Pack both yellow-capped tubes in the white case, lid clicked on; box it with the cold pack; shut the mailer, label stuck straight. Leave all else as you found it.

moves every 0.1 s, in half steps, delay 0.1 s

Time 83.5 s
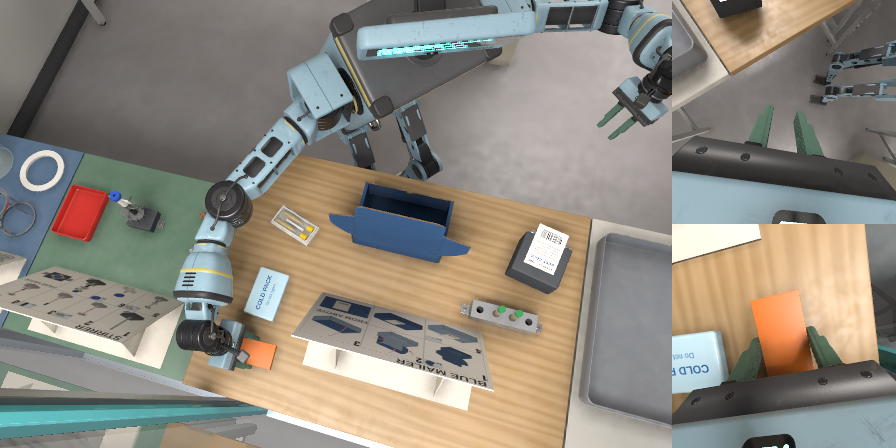C570 R426831280536593491476500403061e421776360 L651792411459588477450500587030e668779492

R500500500500500500490
R500500500500500500490
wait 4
R501474504
R505446512
R509436534500498500500
R516436557
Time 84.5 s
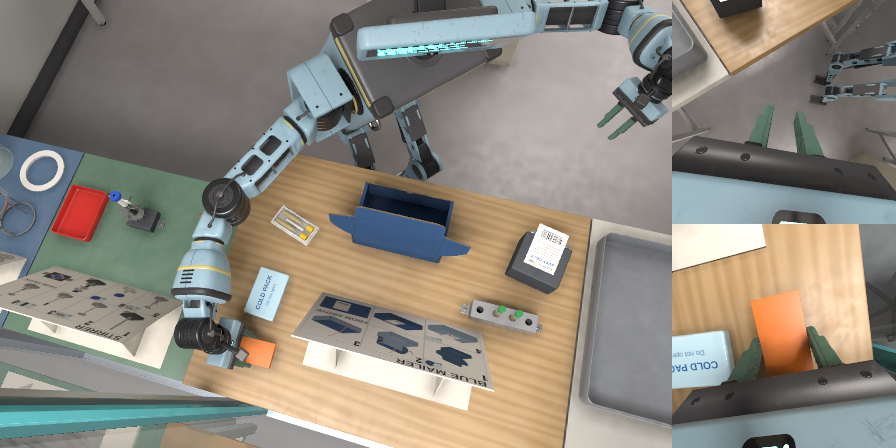C570 R426826281536593491476500403061e418774362 L651792411459588477450500587030e668779492

R519440577
R525448591502498499500
R532452598502496499500
R537450602502496499500
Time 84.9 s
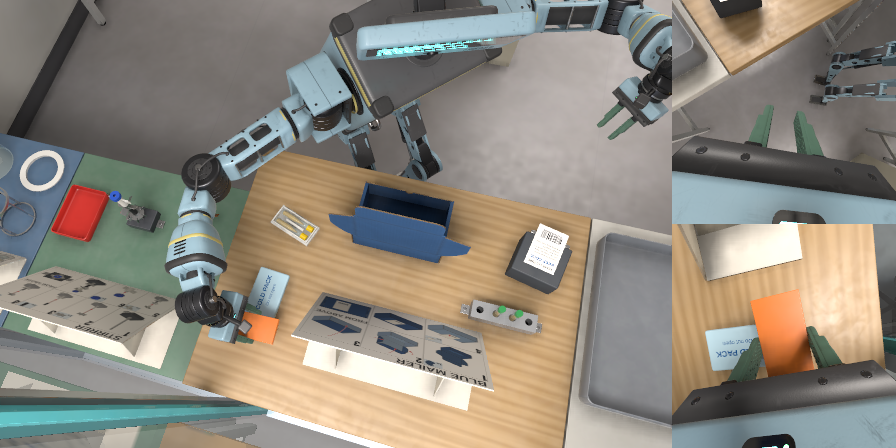C570 R431813296536593491477500403061e405771378 L651792411459588477450500587030e668779492

R544444601502494499500e465500568
R552436592502488499500
R560428580502482499500
R567424572502476499500
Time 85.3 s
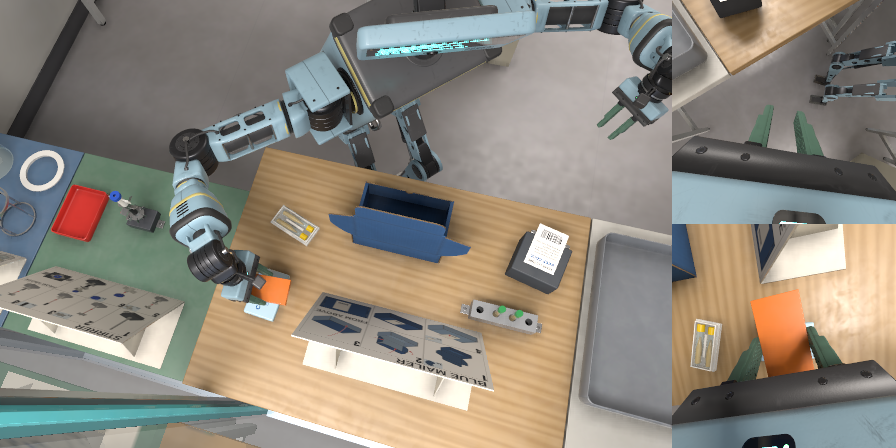C570 R440801317536593492481499402061e398770392 L651792411459588477450500587030e668779492

R570422564502470499500
R571424561503466500500
R563434554503468500500
R546452537502472499500
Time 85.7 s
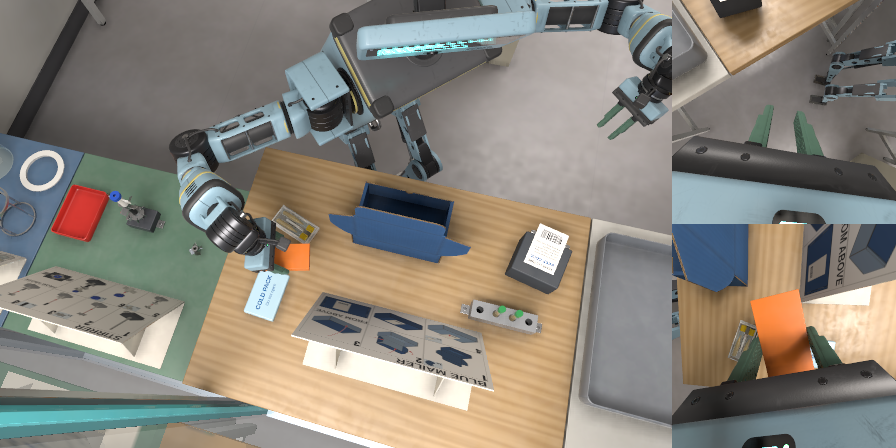C570 R455784332537593500502499400061e399769389 L651792411459588477450500587030e668779492

R529470523502478499500
R513486510
hold
hold
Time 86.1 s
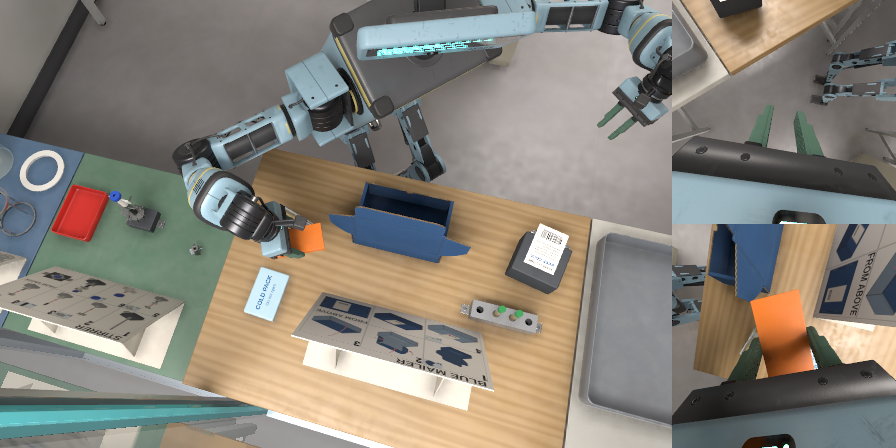C570 R462777337536593506517500401061e402768384 L651792411459588477450500587030e668779492

hold
B499502496
B498505486
B496509475
B494513464
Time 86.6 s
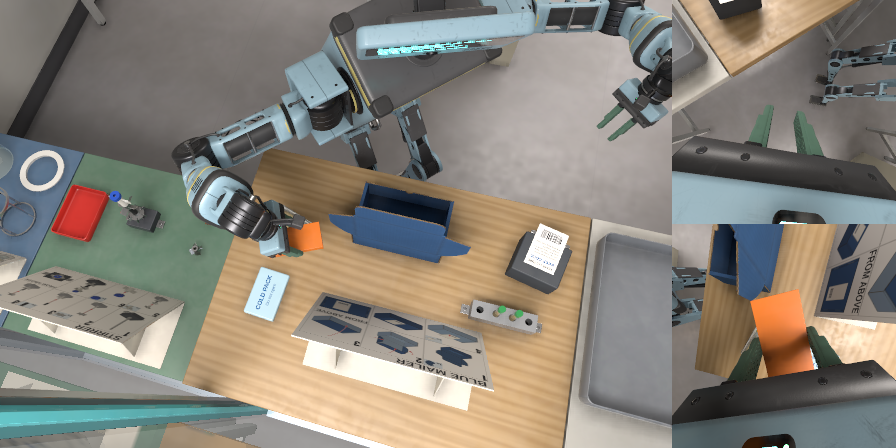C570 R460777339536593506515500401061e401768387 L650792409459588477452500588030e669779490

B492517454
B491521445
B490524438
B489526432
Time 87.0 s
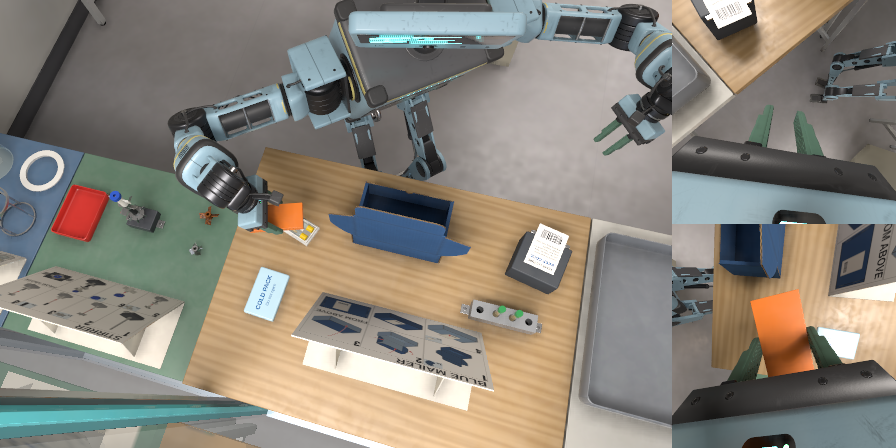C570 R448777355537593501502500400061e396768410 L646792399456588483464500593030e675779477

B489528427
B488529424
B488529422
B488529423
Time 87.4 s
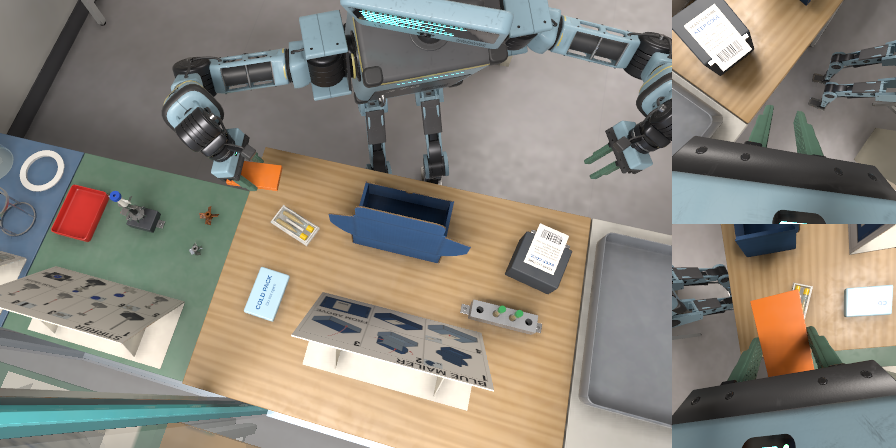C570 R433777384536593493480500402061e394768449 L636792383453588493486500599030e681779453

B489528425
B489527428
B490525434
B491522441
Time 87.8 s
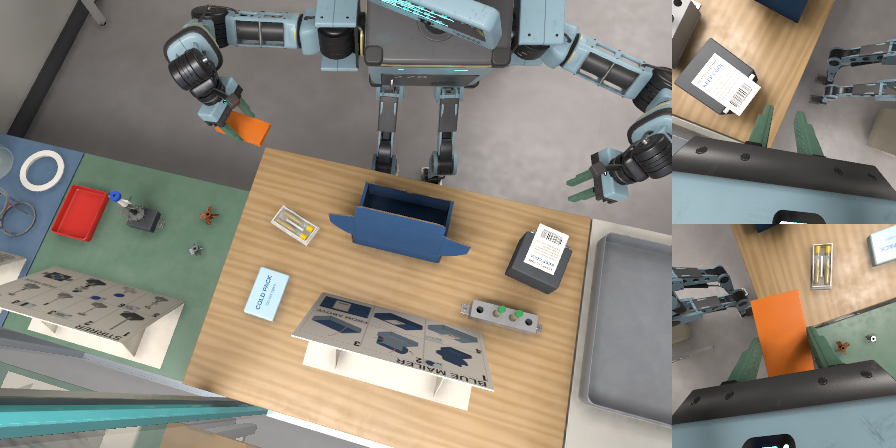C570 R425777416534593484458500409061e402768489 L622792369453588504509500600030e682779427

B492519449
B493515458
B494512468
B496508480
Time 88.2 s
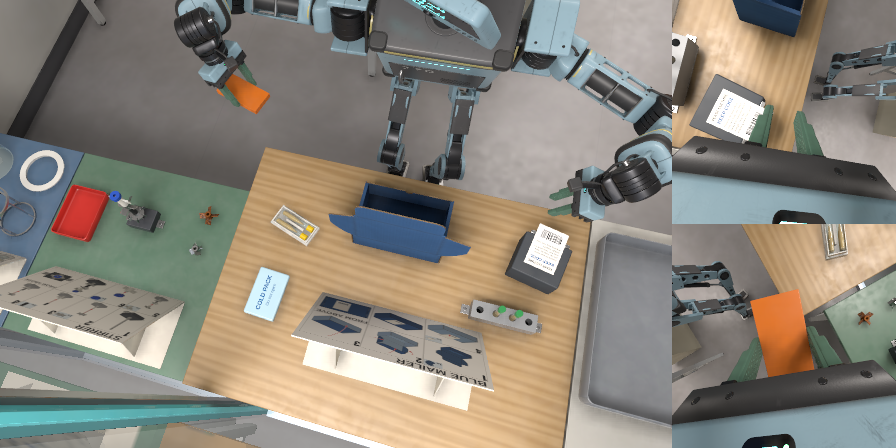C570 R424777440531593479444500417061e412768515 L611792362454588512524500597030e679779409

B499503491
hold
hold
hold
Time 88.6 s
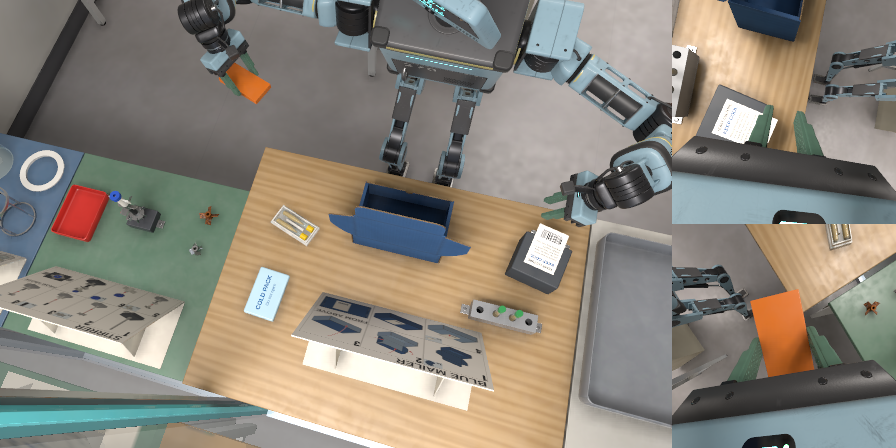C570 R424777445530593478441500419061e416768521 L608792360455588513528500596030e678779405

hold
hold
hold
hold
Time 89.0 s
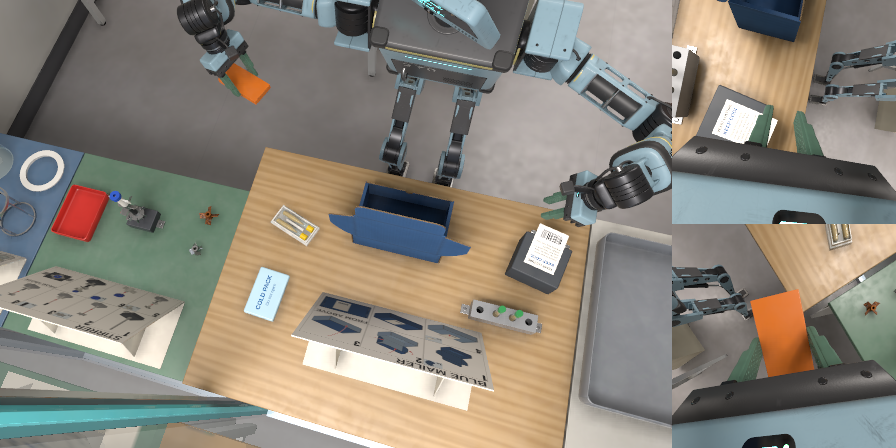C570 R424777445530593478441500419061e415768521 L608792360455588513528500596030e678779405

hold
R515502480
R530510457
R542532437
R549552424
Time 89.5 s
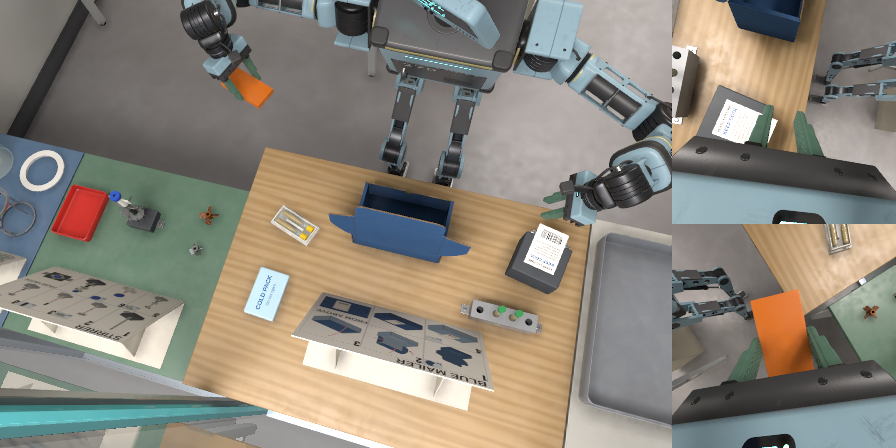C570 R427778441530593478441500419061e414768518 L608792360455588513528500596030e678779405

R552564421
R552568421
R550570423
R550570423499500498500
